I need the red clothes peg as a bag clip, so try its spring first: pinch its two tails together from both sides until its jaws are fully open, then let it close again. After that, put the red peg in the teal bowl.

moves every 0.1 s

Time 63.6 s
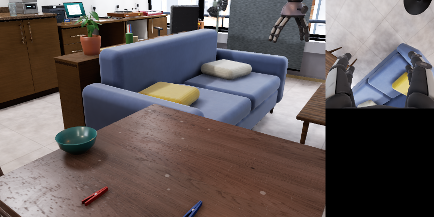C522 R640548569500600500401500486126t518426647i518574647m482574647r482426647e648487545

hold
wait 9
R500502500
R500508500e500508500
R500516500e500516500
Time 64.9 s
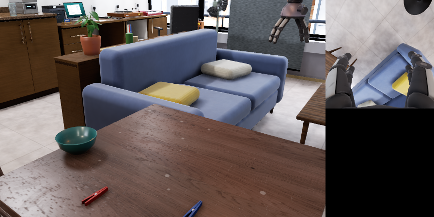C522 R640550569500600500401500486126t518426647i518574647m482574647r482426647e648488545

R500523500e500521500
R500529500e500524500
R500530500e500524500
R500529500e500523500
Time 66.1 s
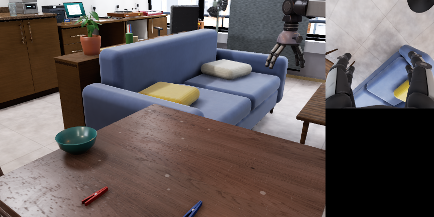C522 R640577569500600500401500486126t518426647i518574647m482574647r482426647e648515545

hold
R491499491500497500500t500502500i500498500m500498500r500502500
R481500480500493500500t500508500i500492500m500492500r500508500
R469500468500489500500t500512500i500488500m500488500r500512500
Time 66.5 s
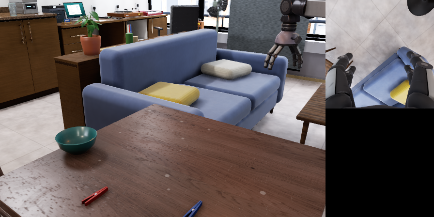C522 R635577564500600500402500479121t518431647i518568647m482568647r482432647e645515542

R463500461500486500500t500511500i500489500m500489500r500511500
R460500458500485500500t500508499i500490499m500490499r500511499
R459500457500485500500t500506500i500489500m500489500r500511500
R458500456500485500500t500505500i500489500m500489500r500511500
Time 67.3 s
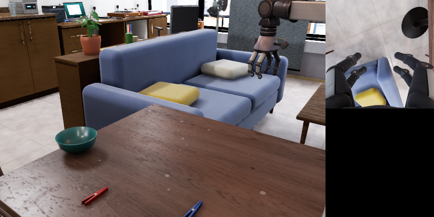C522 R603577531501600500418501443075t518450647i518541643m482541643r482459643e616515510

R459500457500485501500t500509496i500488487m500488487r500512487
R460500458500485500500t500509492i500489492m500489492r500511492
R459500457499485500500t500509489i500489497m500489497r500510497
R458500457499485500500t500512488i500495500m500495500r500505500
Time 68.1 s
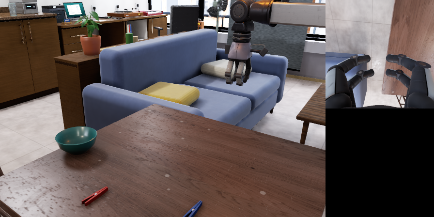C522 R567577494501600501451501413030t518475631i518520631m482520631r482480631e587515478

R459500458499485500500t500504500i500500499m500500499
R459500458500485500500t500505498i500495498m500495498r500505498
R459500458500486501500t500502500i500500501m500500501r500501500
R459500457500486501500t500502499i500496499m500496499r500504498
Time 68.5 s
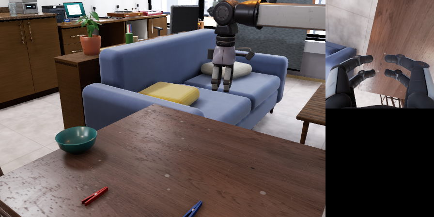C522 R552577479500600501468501405022t518479630i518518630m482518630r482482630e572515463

R459500457499485500500t500501501i500502501m500502501r500498501
R459500457499485500500
R459500457500485500500
R460500458500485501500
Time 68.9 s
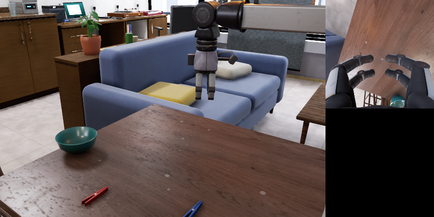C522 R533577459501600501492501400023t518480631i518519630m482519630r482481631e556515448

R460500458500485501500
R458500457499485500500
R459500457499485500500
R459500458500485500500
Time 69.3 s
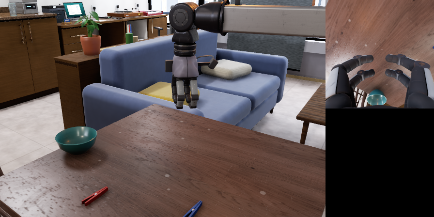C522 R516577442500600500514500401023t518480631i518520630m482520630r482481631e540515433

R459500458500485500500
R459500457500485500500
R459500457499485501500
R460500457499485501500
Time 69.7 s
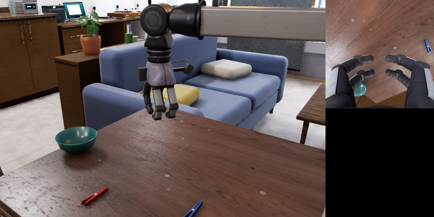C522 R499577424500600500534500406023t518480631i518520630m482520630r482481631e524515418

R460500459500486500500
R458500457500485500500
R459500458500485500500
R459500457499485500500
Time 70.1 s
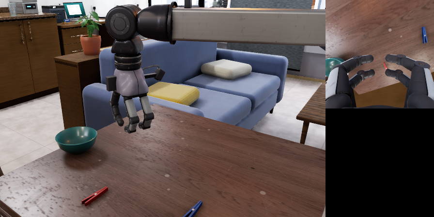C522 R482577407500600500554500416023t518480631i518520630m482520630r482481631e508515403

R459500457500485500500
R459500457500485501500
R460500458500486501500
R463500461499487500500
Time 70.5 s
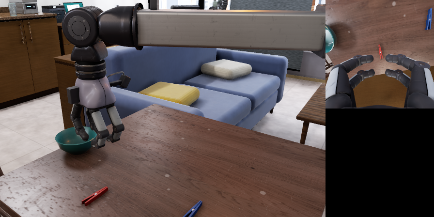C522 R465577389500600500570500428023t518480631i518520630m482520630r482481631e492515387

R468500466499488500500
R477500477500491500500
R486500485500495500500
R493500493500498500500
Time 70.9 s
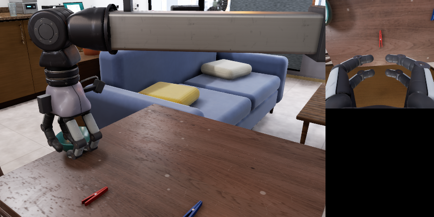C522 R457577381501600500577500436023t518480631i518520630m482520630r482481631e481515378

hold
hold
R500500500
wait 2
R500501500
R500506500e501506500
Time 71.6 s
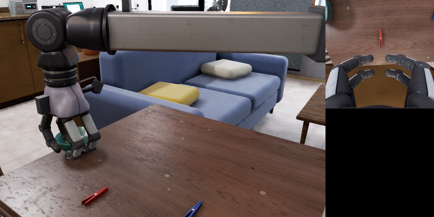C522 R456577380500600500577500437023t518480631i518520630m482520630r482481631e481515377

R500514500e501514500
R500523500e501520500
R500529500e501523500
R500530500e501524500
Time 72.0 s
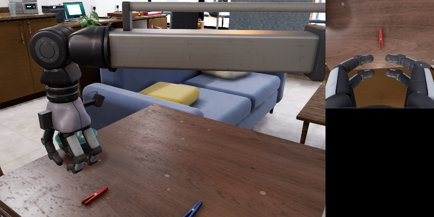C522 R456585380500600500577500437023t518480631i518520630m482520630r482481631e481523377

R500529500e501523500
R500530500e501524500
R500530500e501523500
R500530500e501524500
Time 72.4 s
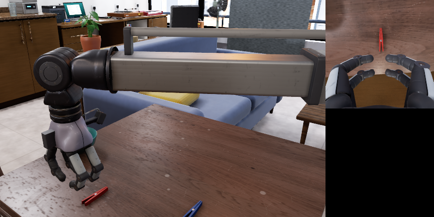C522 R456596380500600500577500437023t518480631i518520630m482520630r482481631e481533377

R500529500e501523500
R500527500e501524500
R500520500e501520500
hold
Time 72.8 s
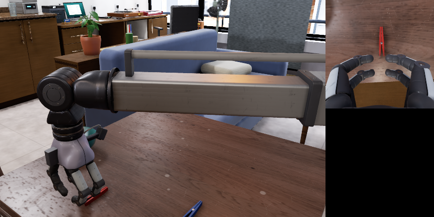C522 R456605380500600500577500437023t518480631i518520630m482520630r482481631e481542377

hold
hold
hold
hold
R501500497500499500500
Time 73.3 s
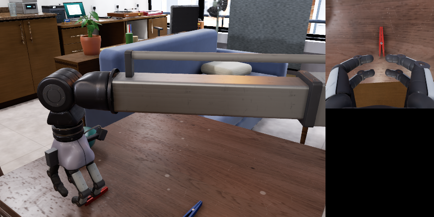C522 R456604380500600500577500437023t518480631i518520630m482520630r482481631e481543377

R502500494500498500500
hold
R501500498
hold
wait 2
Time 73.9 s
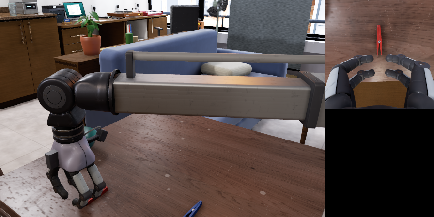C522 R457604379500600500579500438023t518480631i518520630m482520630r482481631e481543376

R500503500
R500509500e500509501
R500517500e500516500
R500520500e500520500
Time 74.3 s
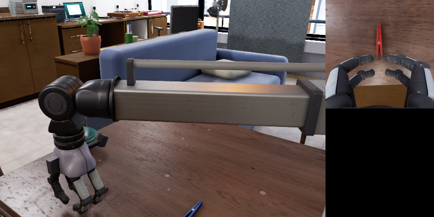C522 R457608379500600500579500438023t518480631i518520630m482520630r482481631e481546376

R500516500e500516500
R500508500e500508500
hold
hold
hold
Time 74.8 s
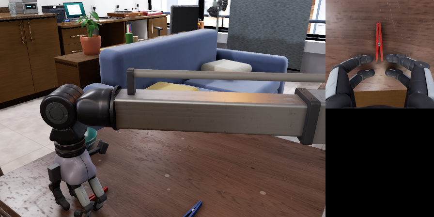C522 R457612379500600500579500438023t518480631i518520630m482520630r482481631e481550376

hold
Rt500506500i500495500m500495500r500505500
hold
Ri500495500m500495500r500505500
Rt500503500i500495500m500495500r500505500
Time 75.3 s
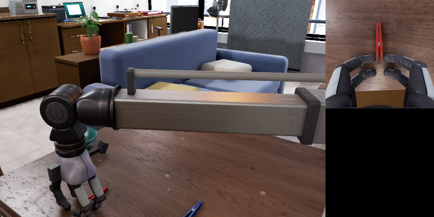C522 R457612379500600500579500438014t518485631i518516630m482516630r482484631e481550376

Rt500502500i500495500m500495500r500505500
Rt500500499i500499500m500495500r500505500
Rt500498500i500501500m500495500r500505500
Rm500495500r500505500
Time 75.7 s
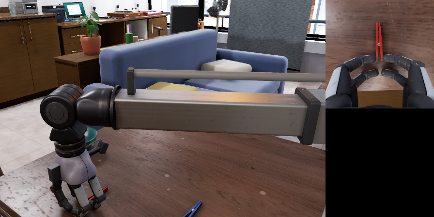C522 R457612379500600500578500438012t518486631i518514631m482510631r482490631e481550376

Rm500495500r500505500
Rt500504498i500495498m500497498r500504498
Rt500510495i500486492m500488492r500512492
Rt500503500i500498500m500497500r500503500
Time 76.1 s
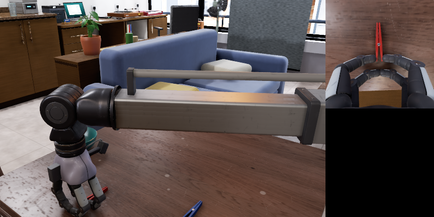C522 R457612379500600500579500438009t518487630i518512630m482506630r482494630e481550376

Rt500505497i500492496m500491495r500509495
Rt500510494i500485491m500483489r500517489
Rt500515489i500477483m500478482r500523481
Rt500514491i500479485r500522482
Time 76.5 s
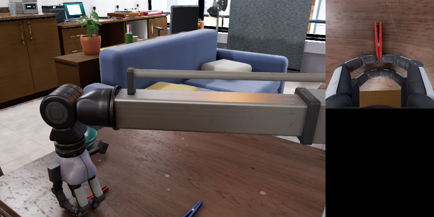C522 R457612379500600500579500438005t518489629i518510629m482505630r482495630e481550376

Rt500514492i500480486m500477483r500523482
Ri500480487
hold
Ri500479485
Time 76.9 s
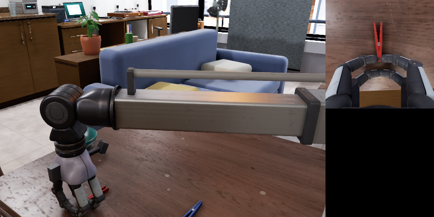C522 R457612379500600500579500438002t518491629i518509630m482505630r482495630e481550376

hold
Rt500507495i500488493m500487492r500513492
Rt500500499i500499500m500499500r500501500
Rt500499500i500501500m500501500r500499500
Rt500499500i500501500m500501500
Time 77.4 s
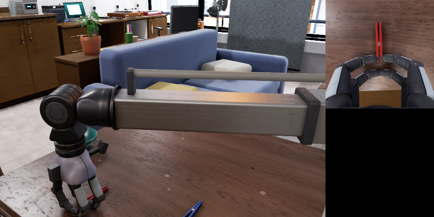C522 R457612379500600500579500438009t518488630i518513631m482506631r482494631e481550376

Rt500500499i500500498m500501499r500499499
Rt500499499i500500498m500502499r500498499
Rt500492501i500506499m500511500r500489500
Rt500490500i500509499m500512500r500488500
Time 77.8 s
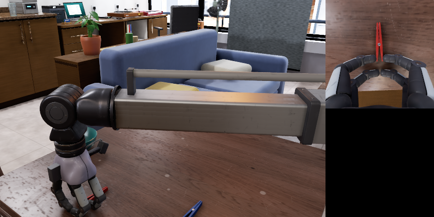C522 R457612379500600500579500438012t518486630i518514630m482508630r482492630e481550376

Ri500509500
Rt500499499i500503500
Rt500502500i500499501
Rr500499500
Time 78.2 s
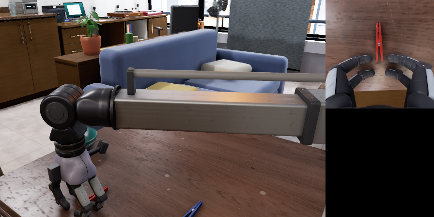C522 R457612379500600500579500438027t518479630i518522630m482519630r482481631e481550376

R504500507
R513500518
R518500524500499500500
R517500522
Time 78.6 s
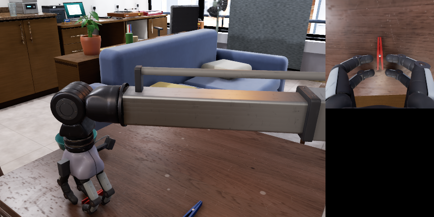C522 R461612384500600500579500438024t518480630i518520631m482519630r482480631e486550381

R511500515
hold
hold
hold
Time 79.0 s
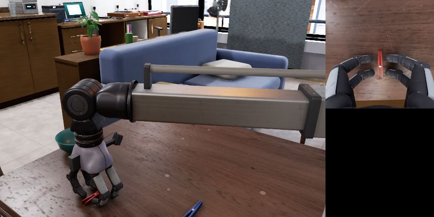C522 R464612388500600500579500439024t518480630i518520631m482520630r482480631e488550384

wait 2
R500500500t500505500i500495500m500495500r500505500
hold
Ri500495500r500505500
Rt500503500i500495500m500495500r500505500
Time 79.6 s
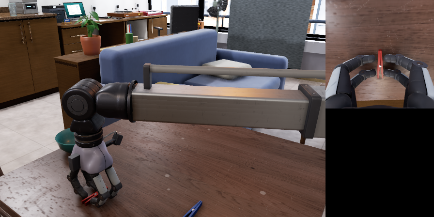C522 R464612388500600500579500439015t518484630i518516631m482515630r482485631e488550384

Rt500503500i500495500m500495500r500505500
Rt500503500i500495500r500505500
Rt500503500i500495500m500501500r500500499
Rt500504500i500495500r500500499
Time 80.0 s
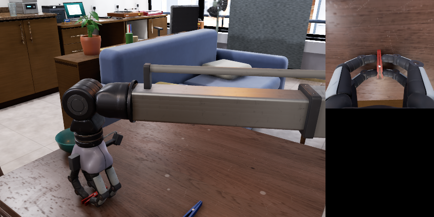C522 R464612388500600500579500439007t518488631i518511631m482513631r482487631e488550384

Rt500499500i500499499m500499499r500501499
Rt500501499i500497498m500494498r500505498
Rt500503497i500494495m500491496r500509496
Rt500505496i500492495m500490495r500510495
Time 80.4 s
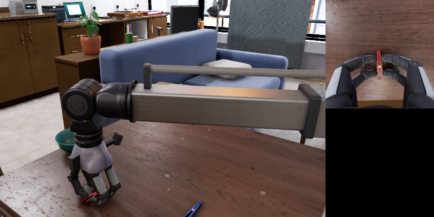C522 R464612388500600500579500439006t518488631i518510631m482513630r482487631e488550384

Rm500492496
Rt500504498r500509496
hold
hold
R500498500
